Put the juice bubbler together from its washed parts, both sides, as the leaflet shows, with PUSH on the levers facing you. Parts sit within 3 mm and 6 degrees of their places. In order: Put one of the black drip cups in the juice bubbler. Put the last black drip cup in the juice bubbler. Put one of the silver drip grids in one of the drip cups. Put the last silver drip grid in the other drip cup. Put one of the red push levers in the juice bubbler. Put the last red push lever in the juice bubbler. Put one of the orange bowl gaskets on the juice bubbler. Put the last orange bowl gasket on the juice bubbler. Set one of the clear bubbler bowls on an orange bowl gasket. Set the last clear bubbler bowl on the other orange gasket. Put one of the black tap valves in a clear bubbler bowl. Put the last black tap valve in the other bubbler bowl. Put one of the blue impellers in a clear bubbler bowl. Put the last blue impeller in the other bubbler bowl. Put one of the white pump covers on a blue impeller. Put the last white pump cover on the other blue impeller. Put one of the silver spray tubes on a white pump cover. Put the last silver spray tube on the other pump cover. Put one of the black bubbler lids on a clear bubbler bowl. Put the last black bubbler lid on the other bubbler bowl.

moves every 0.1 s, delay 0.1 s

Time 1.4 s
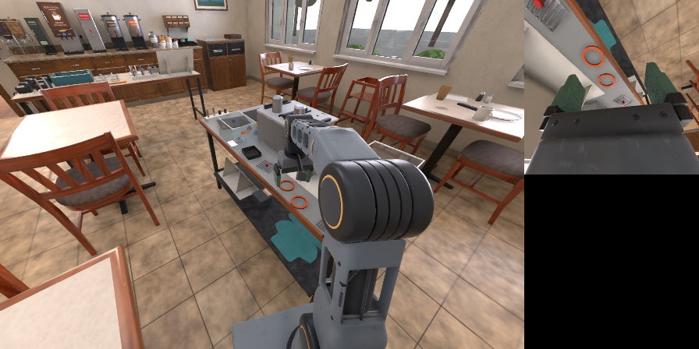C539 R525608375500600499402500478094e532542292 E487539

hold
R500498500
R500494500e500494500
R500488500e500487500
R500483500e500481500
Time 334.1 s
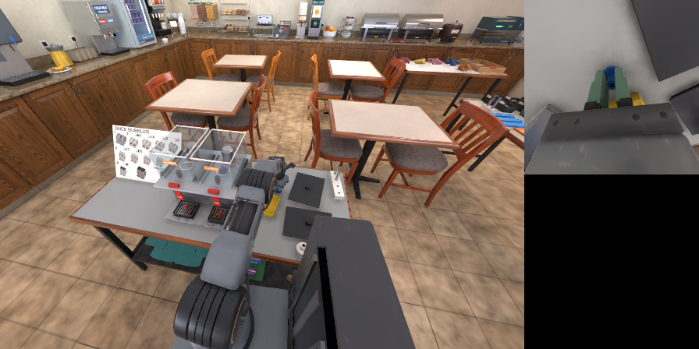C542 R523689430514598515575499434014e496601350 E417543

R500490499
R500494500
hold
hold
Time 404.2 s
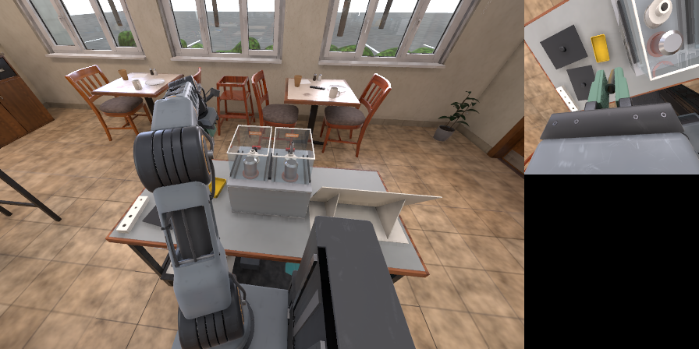C542 R460591417514591540594500467013e468547313 E417543

R561492522501507500500
R557511524500507500500
R550528525499506500500
R539540522499505500500
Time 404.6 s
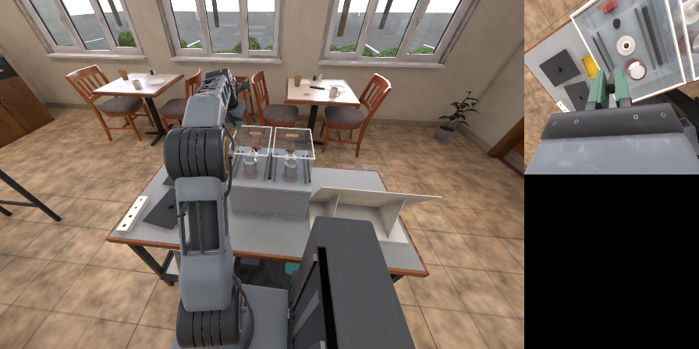C542 R484598427517591538591501458013e475552322 E417543

R527544517499504500500
R514538510
R505529505500501500500
R501515501
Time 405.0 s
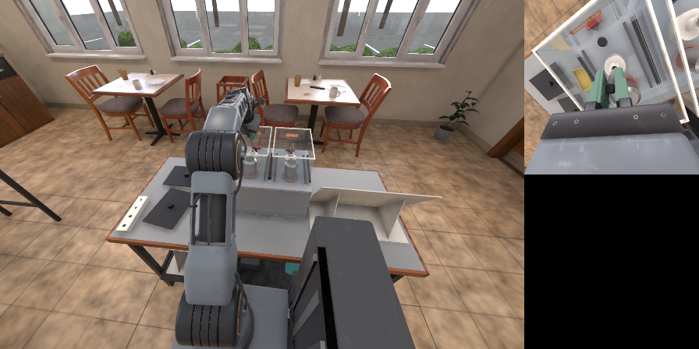C542 R490612431518592536589500455013e477557329 E417543

hold
hold
hold
R499502500499500500500
R499505500
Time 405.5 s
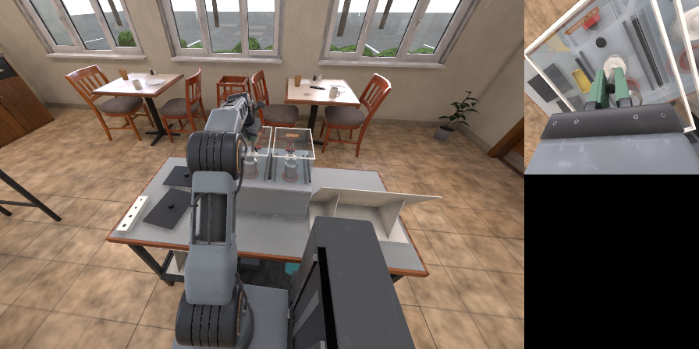C542 R490613431518591536589500455013e477557329 E417543

R499511500
R499515500
R499516499
R500513500
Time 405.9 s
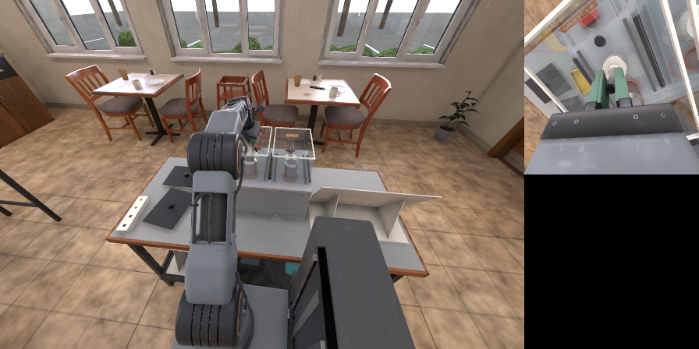C542 R489618431518592536589500455013e477558330 E417543

R500508500
hold
hold
R500500499500500500510
hold
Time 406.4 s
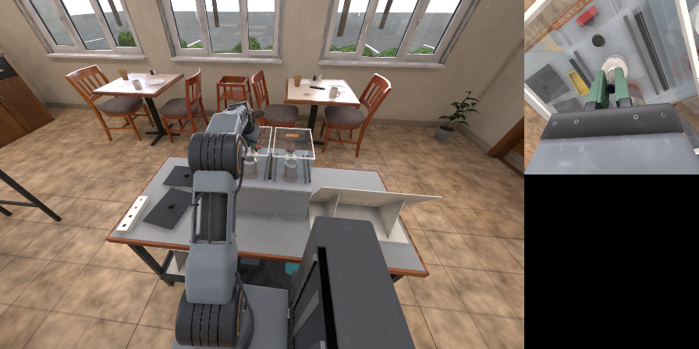C542 R489621431518592536589500455013e477558330 E417543

hold
hold
R500498500
R500485501
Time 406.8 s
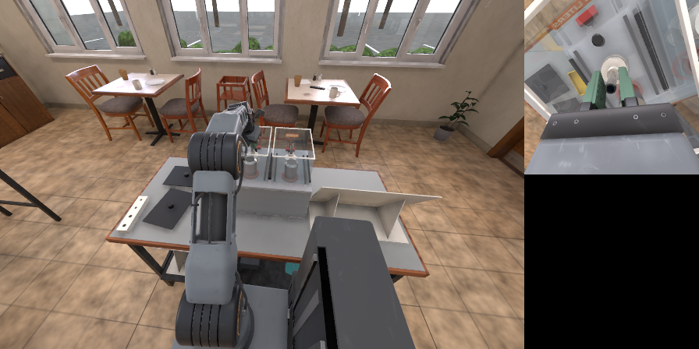C542 R489620431518592535589500455023e477558330 E417543

R500472500
R497465498
R490465494499502501523
R471469488497505502500
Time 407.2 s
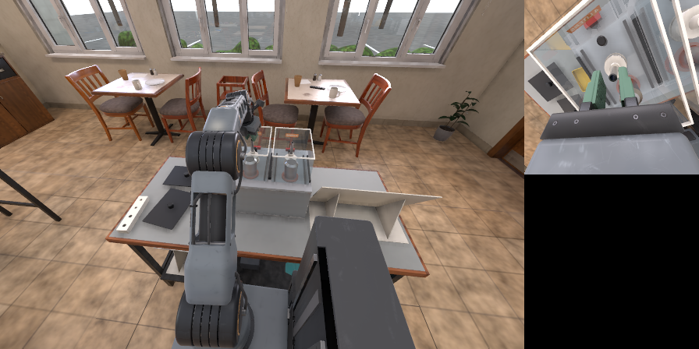C542 R487607430518592535589500454023e477556328 E417543

R453477482496507502500
R441489482495507502500
R438502485495506502500
R440517488496505503500
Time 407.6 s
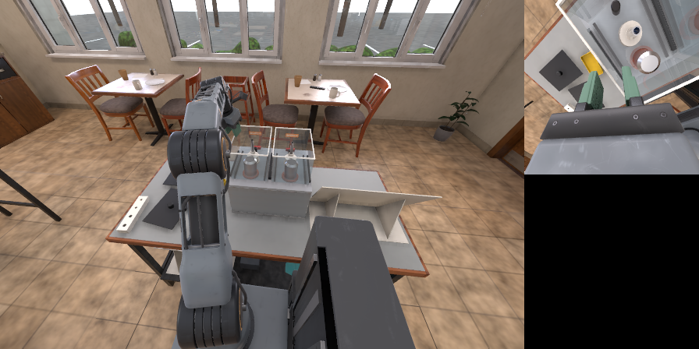C542 R464601423518594527584500446041e468555325 E417543

R443530488496505503500
R449540488496504502500
R454545489497504502500
R456546489498504502500
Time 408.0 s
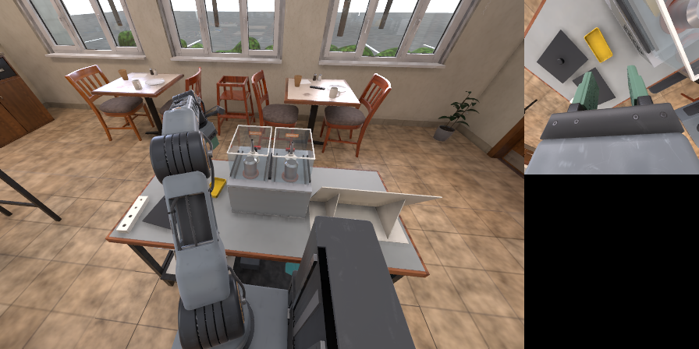C542 R442617418517596521580499440046e459558327 E417543

R455546488498504502500
R455546488498504502500
R455545488498504502500
R455545488499503502500
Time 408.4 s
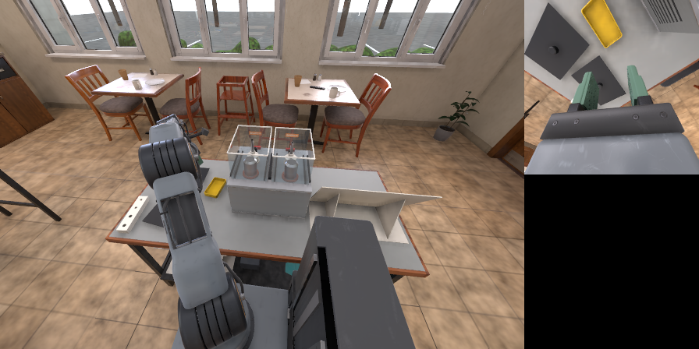C542 R422637413516597517576499435046e450565330 E417543

R455545487499503501500
R457546487499503501500
R458547486499503501500
R458547485499504501500
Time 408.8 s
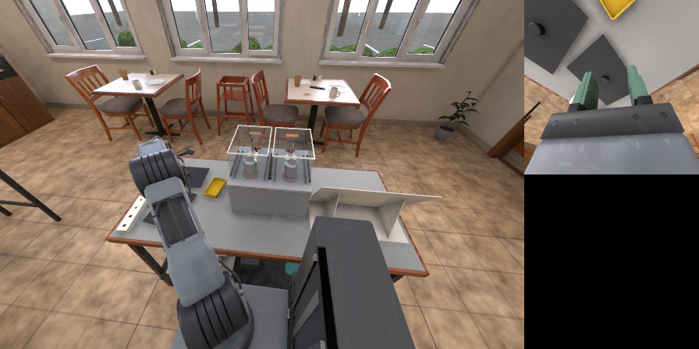C542 R401660406516598515572499431046e438576333 E417543

R458546485500504501500
R463544486500503501500
R470542488500502501500
R481535493
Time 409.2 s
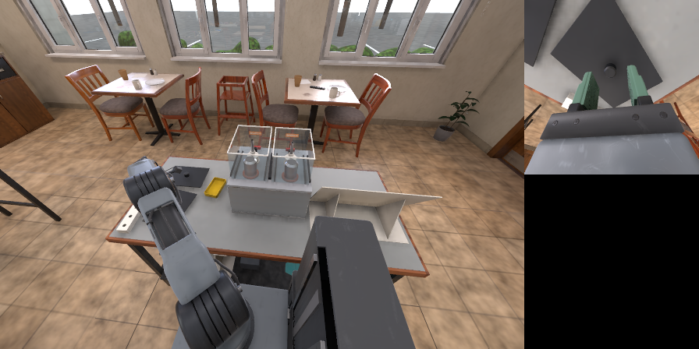C542 R387679400516598514569499428046e428592334 E417543

R492526497
R498514499500500501500
R499504500
hold
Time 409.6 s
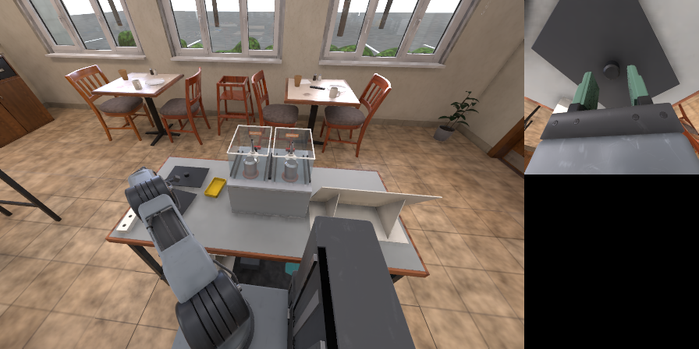C542 R385684400515598514569499428046e426597335 E417543

hold
R501509501
R501518501
R500520501
R499515500
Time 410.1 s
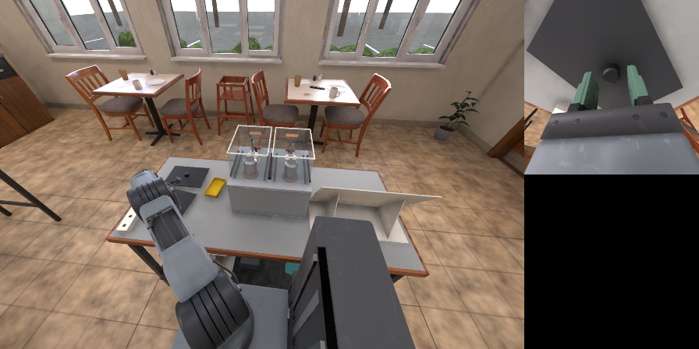C542 R386689400515598514569499428046e426601336 E417543

R500508500
R500502500
hold
R500500500500500500460
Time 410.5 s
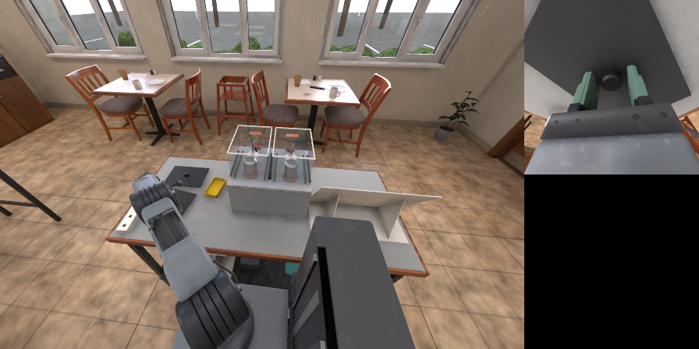C542 R385692400515598514569499428046e426603336 E417543

R500500500500500500460
R500500500500500500460
hold
hold
R500500500500500500461
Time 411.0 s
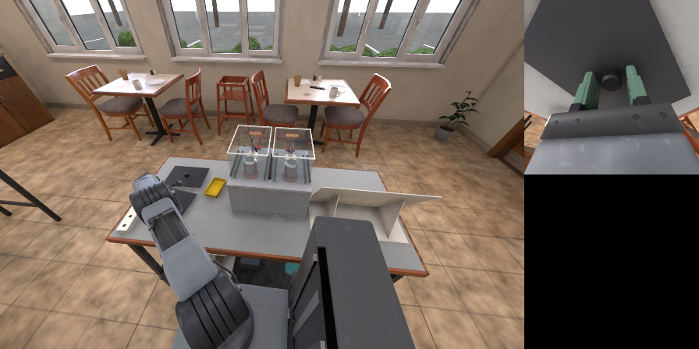C542 R385692400515598514569499428030e426603336 E417543

hold
hold
R500499500
R500494500
